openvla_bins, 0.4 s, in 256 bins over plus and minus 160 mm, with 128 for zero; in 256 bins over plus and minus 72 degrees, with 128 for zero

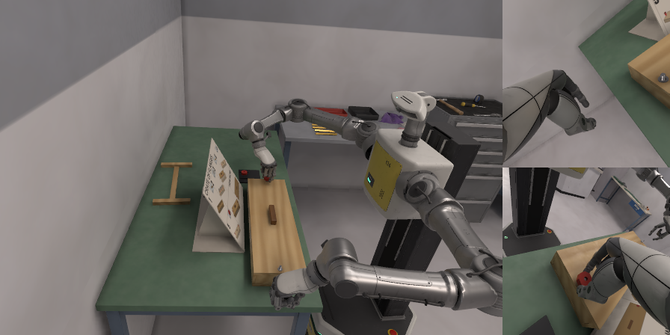R 75 46 1473, -7 85 53, 57 47 -68, 13, tips 15 30 134, 17 71 135, 7 48 68, -11 47 60. L 93 379 875, -7 86 51, 100 5 5, 14, tips 15 -29 134, 16 -72 135, 7 -47 80, -11 -43 71. Base. Camera 866, 7 -86 -51

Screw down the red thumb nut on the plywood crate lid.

128 128 128 123 181 159 0 128 128 128 128 128 128 128 128 128 128 128 128 128 128 128 128 128 128 34 128 128 128 128 128 128 128 128 128 128 128 128 128 128 128
